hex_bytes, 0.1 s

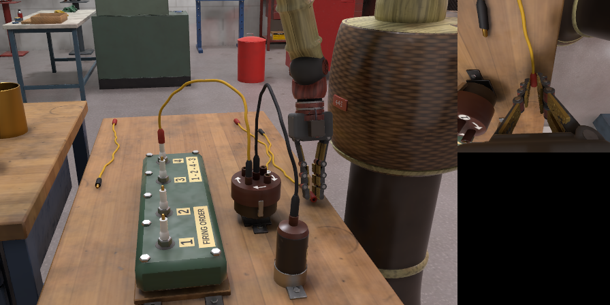R 192 478 907, 5 96 -27, 98 0 19, 14. Base. Camera 512, 0 39 92, 100 0 0

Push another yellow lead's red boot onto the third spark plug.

84F7A6710822836833FF0800800800
